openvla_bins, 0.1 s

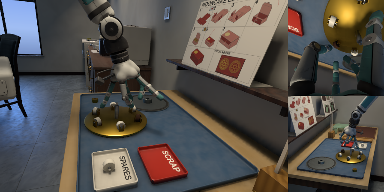R -39 15 633, 25 89 39, 20 -44 87, 45, tips 0 -30 147, 109 -35 133, 18 25 147, -18 24 146, -110 -36 132. Camera 342, 7 -94 -34

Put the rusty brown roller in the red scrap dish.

132 134 131 125 122 144 72 128 128 128 128 128 128 128 128 128 128 128 128 128 128 128
